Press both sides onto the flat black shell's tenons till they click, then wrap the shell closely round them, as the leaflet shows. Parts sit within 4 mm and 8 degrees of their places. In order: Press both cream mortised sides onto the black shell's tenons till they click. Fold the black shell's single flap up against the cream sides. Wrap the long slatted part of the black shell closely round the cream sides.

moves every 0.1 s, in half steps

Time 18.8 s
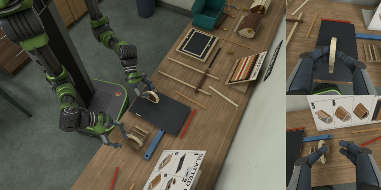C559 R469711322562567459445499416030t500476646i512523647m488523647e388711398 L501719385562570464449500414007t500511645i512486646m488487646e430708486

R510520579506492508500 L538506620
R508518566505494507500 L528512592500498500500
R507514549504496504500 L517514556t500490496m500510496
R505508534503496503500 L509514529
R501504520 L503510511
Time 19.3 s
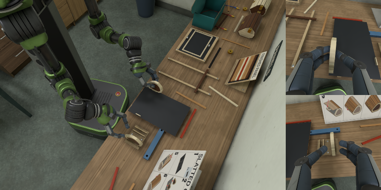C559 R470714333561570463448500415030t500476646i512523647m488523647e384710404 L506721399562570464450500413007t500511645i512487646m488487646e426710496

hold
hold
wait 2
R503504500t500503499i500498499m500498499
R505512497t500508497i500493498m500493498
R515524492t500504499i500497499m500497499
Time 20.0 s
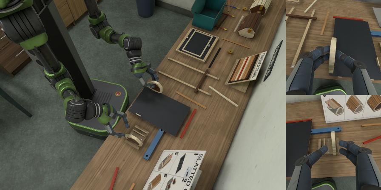C559 R471715333561571464449500414025t500479645i512521646m488521646e384710404 L506722399562570465450500413007t500511645i512487646m488487646e426710496

R522536487t500508497i500493498m500493498
R527546484500502500500t500497502i500502501m500502501
R530548481t500502500i500498500m500498500
R529544483t500496502i500503501m500503501
R525538484
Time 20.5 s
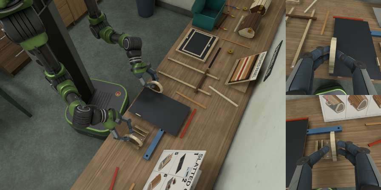C559 R476723330560571463448500415019t500482644i512518646m488518646e385711402 L506722399562570465450500413007t500511645i512487646m488487646e426710496

R519528490t500497501i500502501m500502501
R514520494
hold
hold
hold
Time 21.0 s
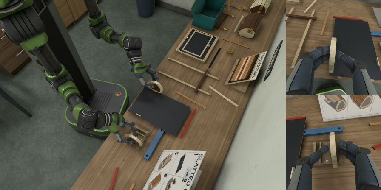C559 R479727328560571463448500415024t500479645i512520647m488520647e386711400 L506722399562570465450500413007t500511645i512487646m488487646e426710496

hold
Rt500504500i500495500m500495500
Rt500505500
Rt500505500i500495500m500495500
Rt500505500i500495500m500494500
Rt500505500i500495500m500495500
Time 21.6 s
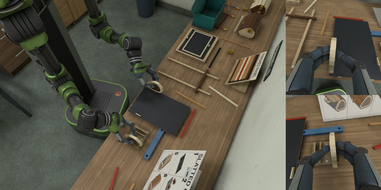C559 R479727328560571463448500415013t500484645i512515647m488515647e386711400 L506722399562570465450500413007t500511645i512487646m488487646e426710496

Rt500505500i500495500m500494500
Rt500501500i500494500m500499500
Rt500503498i500497498m500497498
Rt500508496i500494497m500493497
Rt500514494i500492496m500490496
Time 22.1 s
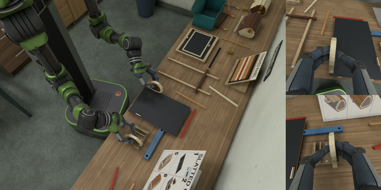C559 R479727328560571463448500415008t500486645i512512647m488512647e386711400 L506722399562570465450500413007t500511645i512487646m488487646e426710496

Ri500491496m500490496
hold
hold
R499492501 L497496500505500497500
R499484501 L496492499507498495500
R499466501 L497492497507498495500
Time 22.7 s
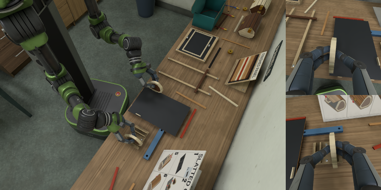C559 R479727328560571463448500415007t500488645i512512646m488512647e386711400 L506722399563570466450502413007t500511645i512487646m488487646e426710496

R499452510 L497494500505498497500
R502450540
R509458575 Lm500511495
R513474611497502500500
R517484631
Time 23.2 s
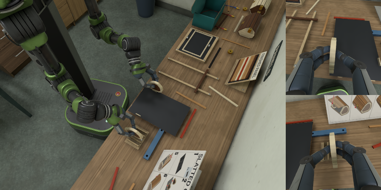C559 R480719336560571463448500415007t500488645i512512646m488512647e384710403 L506721399564570468451505413007t500511645i512487646m488487646e426710495

R517492641
R515496637 L499498501
R512504613499500499500
R509510583
R504514549
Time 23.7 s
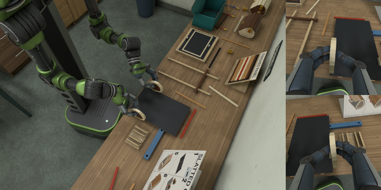C559 R483719359559570461447498416007t500488645i512512646m488512647e371709409 L506721399564570468451505413007t500511645i512487646m488487646e426710495

R501514525500500500500
hold
hold
hold
hold
hold
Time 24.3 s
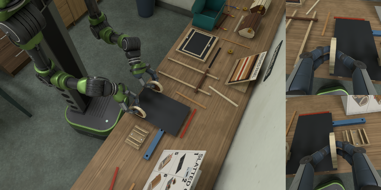C559 R483721362559570461447498416007t500488645i512512646m488512647e369708409 L506721399564570468451505413007t500511645i512487646m488487646e426710495

hold
L499500501
L497500500
hold
L497500500
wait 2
R500502500 L499502501499502499500
R501504501 L499504501497504497500
R501506501 L500508503497506497500
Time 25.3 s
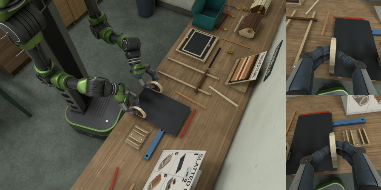C559 R484722362559570461446498416007t500488645i512512646m488512647e369708409 L506722399564569467450505413007t500511645i512487646m488487646e426710495

R501506501
R499506501 L499506501
R499508501 L499506501
R499508501 L497508500
R499508501 L499508501
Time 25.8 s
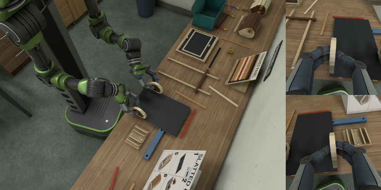C559 R484723362559570461446498416007t500488645i512512646m488512647e369708409 L506723399564569466449505414007t500511645i512487646m488487646e426710496

R499506501 L499506501
R499504501 L499504501t500491497
L499504501
hold
R499500501
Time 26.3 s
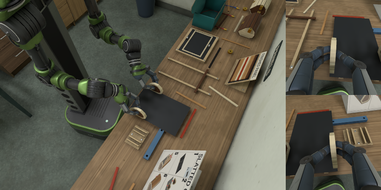C559 R484724362559570461447498416007t500488645i512512646m488512646e368708409 L506725399564569465449504414007t500512645i512487646m488488646e425710496

hold
L499498501
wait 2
R499500501t500519490i500484492m500483492 Lt500481491i500516493m500516493
R499502501t500529482i500475487m500475487 L499502501t500471483i500524488m500524488
R499506501t500531481i500474486m500474486 L499506501t500470481i500525487m500526486
R499512501 L499512501i500526487
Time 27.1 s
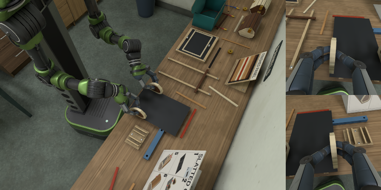C559 R484725362559570461446498416005t500489644i512511646m488511646e368708409 L506725399564569465449504414006t500510645i512487646m488488645e425710496

R499516501t500529482m500473486 L499518501
R499522501 L499522501
R499524501 L499526501t500471483
R499526501 L499528501
R499526499502500504500t500530481m500474487 L500528500
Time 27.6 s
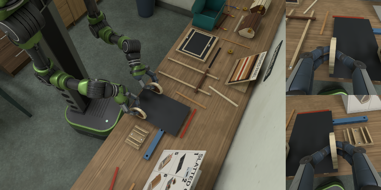C559 R484725363560569460446498416005t500489644i512511646m488511646e368708409 L506725399565567465449504414005t500510644i512487646m488488645e425710497

R499524499 Lt500470480i500525487m500524488
R499518499 L499518501
R499510499 L499512501
R499504499 L499506501
R499500499 L499500501
